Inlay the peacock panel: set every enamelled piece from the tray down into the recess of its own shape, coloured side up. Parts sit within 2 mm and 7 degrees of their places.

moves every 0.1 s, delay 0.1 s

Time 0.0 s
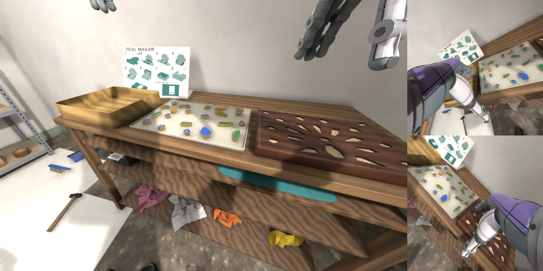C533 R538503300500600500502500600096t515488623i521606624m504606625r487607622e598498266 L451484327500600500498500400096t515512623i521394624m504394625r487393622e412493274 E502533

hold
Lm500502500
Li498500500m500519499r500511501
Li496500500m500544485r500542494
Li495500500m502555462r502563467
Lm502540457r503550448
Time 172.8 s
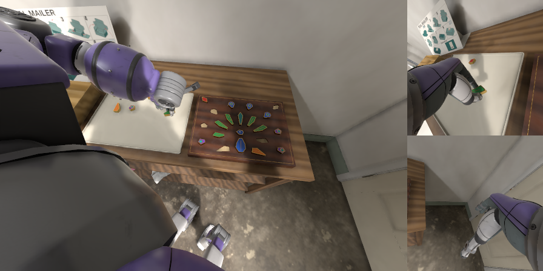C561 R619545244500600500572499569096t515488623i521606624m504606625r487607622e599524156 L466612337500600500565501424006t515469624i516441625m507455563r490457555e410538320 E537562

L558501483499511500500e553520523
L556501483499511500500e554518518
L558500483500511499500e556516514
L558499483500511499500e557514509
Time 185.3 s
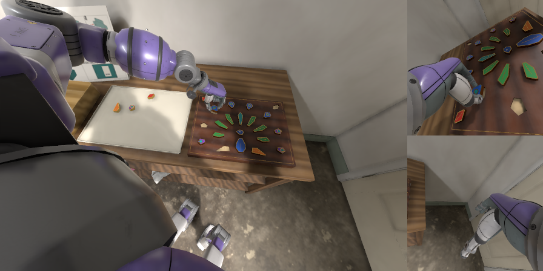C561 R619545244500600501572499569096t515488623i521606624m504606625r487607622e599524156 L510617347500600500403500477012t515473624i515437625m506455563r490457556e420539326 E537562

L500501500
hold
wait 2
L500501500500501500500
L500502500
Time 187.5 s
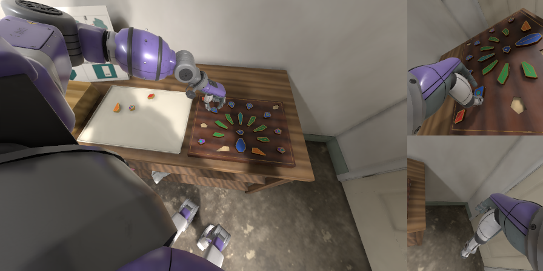C561 R619545244500600501572499569096t515488623i521606624m504606625r487607622e599524156 L509616347500600500402500479017t515476624i515434626m506455563r490457556e420539326 E537562

L466493503500515501500t500506500m500502508r500503507
L454495505500520501500m500501507r500501506
L446496505500525500500m500499506r500500504
L443498505500527499500
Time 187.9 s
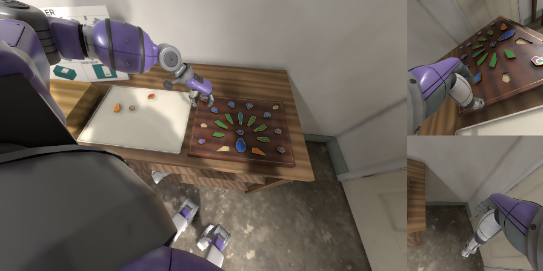C561 R619545244500600501572499569096t515488623i521606624m504606625r487607622e599524156 L496613348499600500400499498028t515483624i515424626m506458571r490460563e411535321 E537562

L439499506499529499500r500500502
L438500506499529500500
L439500505500529501500m500500501
L436500506500530501500
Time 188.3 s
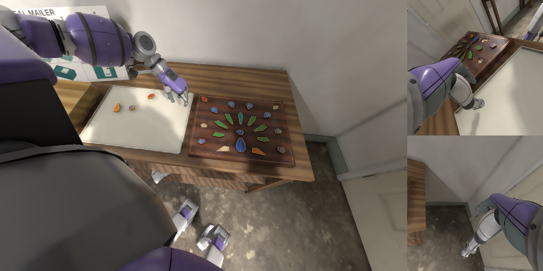C561 R619545244500600501572499569096t515488623i521606624m504606625r487607622e599524156 L468612350501600500409500542028t515484624i515423626m506457574r490460566e404533315 E537562

L437501506500530501500
L437501506500529501500
L437501505499529501500
L437501505499529502500
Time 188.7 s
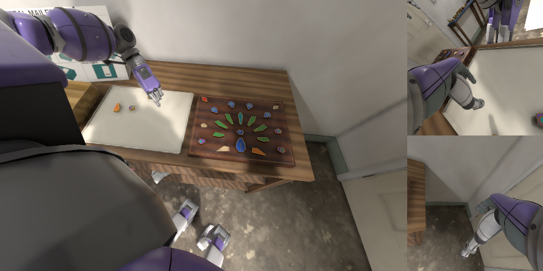C561 R619545244500600501572499569096t515488623i521606624m504606625r487607622e599524156 L441612352501600501435500576028t515484624i515423626m506457574r490460566e402532314 E537562

L443506505500527502500
L451512505500523502500e508503507
L462517504500518501500
L473517503500513501500
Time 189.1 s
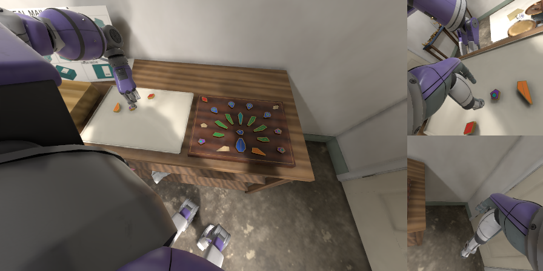C561 R619545244500600501572499569096t515488623i521606624m504606625r487607622e599524156 L419615354501600500466500594028t515484624i515423626m506457574r490460566e404534315 E537562

L484515501500507502500
L493508501501503502500
L498504501
hold
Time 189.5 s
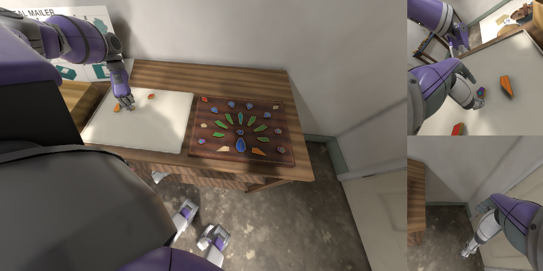C561 R619545244500600501572499569096t515488623i521606624m504606625r487607622e599524156 L413620354500600500475500597028t515484624i515423626m506457574r490460566e407536318 E537562

L500500500
hold
L500500500t500498500i500503500
L500502500t500495500i500506500
L500504500t500495500
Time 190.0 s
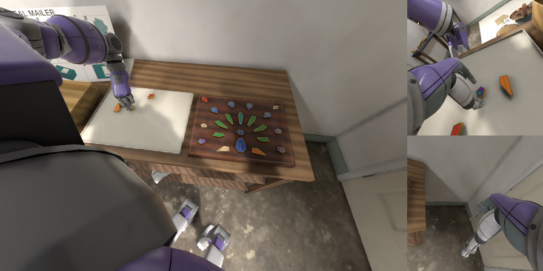C561 R619545244500600501572499569096t515488623i521606624m504606625r487607622e599524156 L413621354500600500475499597027t515483624i515425626m506457574r490460566e407536318 E537562

L500506500t500496500i500506500
L500506500t500496500i500506500
L500506500t500496500i500506500
L500506500t500496500i500506500
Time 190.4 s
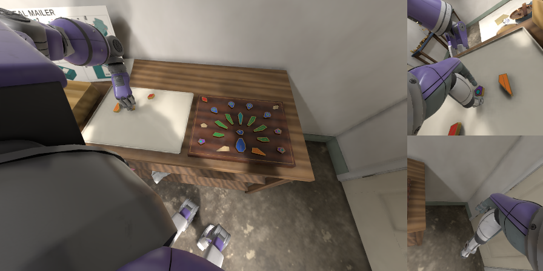C561 R619545244500600501572499569096t515488623i521606624m504606625r487607622e599524156 L413623354500600500475500597017t515477624i515432626m507457574r490460566e408537318 E537562

L500505500t500496500i500506500
L500504500t500496500
Lt500495500i500501499
Lt500499500i501504499
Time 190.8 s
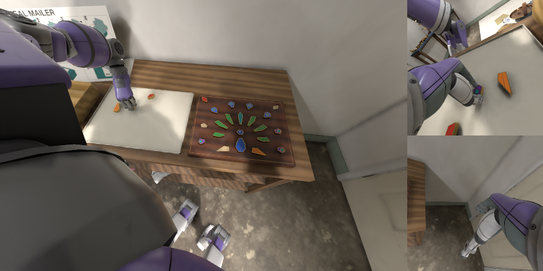C561 R619545244500600501572499569096t515488623i521606624m504606625r487607622e599524156 L413625354500600500475500597011t515473625i515437626m507457574r490460566e409538319 E537562

Lt500494498i501510497m500500499r500500499
Lt501488497i502516496m500500497r500500497
Lt502484495i503517494
Lt502483495m500500497r500500497
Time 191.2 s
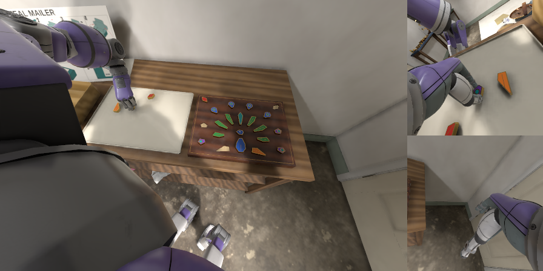C561 R619545244500600501572499569096t515488623i521606624m504606625r487607622e599524156 L413625354500600500475499597009t515473624i516440625m507457573r490460565e409538319 E537562

Lt502481495i503516494m500500497r500500497
Lm500500497
Li503517494m500500497r500500497
L500494500t502481494m500500497
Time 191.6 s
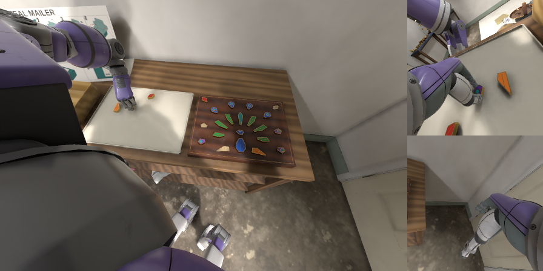C561 R619545244500600501572499569096t515488623i521606624m504606625r487607622e599524156 L413625354500600500475499597009t515472624i516440625m507456569r490460561e409538319 E537562

L500485500i502518493m500500497r500499497
L505479498499497500500m500500497r500499497
L514476496500491500500
L526479492500484500500m500499498r500499498
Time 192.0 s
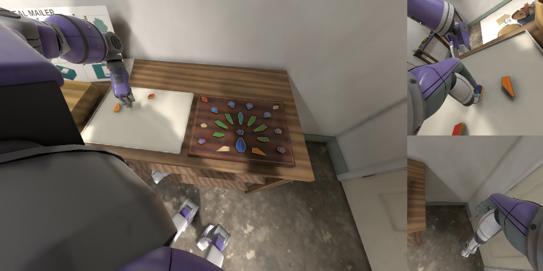C561 R619545244500600500572499569096t515488623i521606624m504606625r487607622e599524156 L415618354500600500472500596008t516471624i515440625m507456565r490459557e406536317 E537562

L537483488500476500500
L546489485500470499500
L552493484500466499500
L553497483499465499500
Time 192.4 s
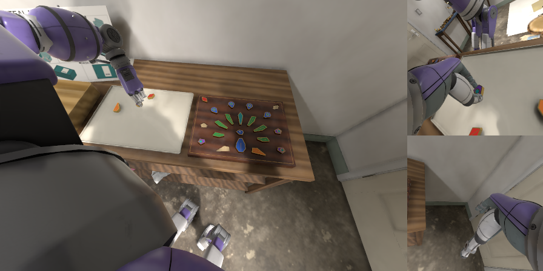C561 R619545244500600500572499569096t515488623i521606624m504606625r487607622e599524156 L429612350499600501444499583009t516471624i515440625m507455564r490458556e400531311 E537562

L555500483500464499500
L555501483500464499500
L555501483500463499500
L551500484500466499500
